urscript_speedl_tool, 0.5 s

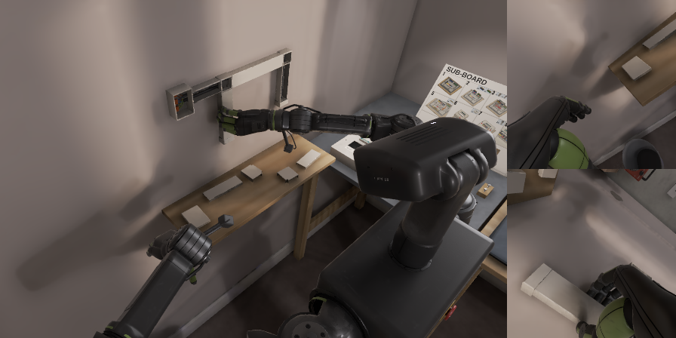R -68 637 929, -68 6 73, -73 4 -68, 35, tips 16 22 124, 21 73 125, 4 72 124, -12 72 121, -28 70 109. L -170 770 500, 0 100 0, 67 0 -74, 96, tips 15 12 123, 21 -106 124, 4 -106 125, -13 -107 122, -28 -104 102. Base. Camera 1769, 1 68 74, 100 -1 0

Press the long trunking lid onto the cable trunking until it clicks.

speedl(in_tool([-0.002, 0.000, 0.014, 0.00, -0.01, 0.00]), a=5) # right
rq_move(201) # right
set_thumb([0.002, 0.010, -0.006]) # right
set_index([-0.002, -0.006, -0.003]) # right
set_middle([0.000, -0.003, -0.001]) # right
set_ring([0.000, 0.000, 0.000]) # right
set_little([0.000, 0.000, 0.000]) # right
speedl(in_tool([0.000, 0.002, -0.001, 0.01, 0.00, 0.00]), a=5) # left
rq_move(0) # left
set_thumb([0.000, 0.000, 0.000]) # left
set_index([0.000, 0.000, 0.000]) # left
set_middle([0.000, 0.000, 0.000]) # left
set_ring([0.000, 0.000, 0.000]) # left
set_little([0.000, 0.000, 0.000]) # left
set_base([-0.001, 0.000, -0.002])
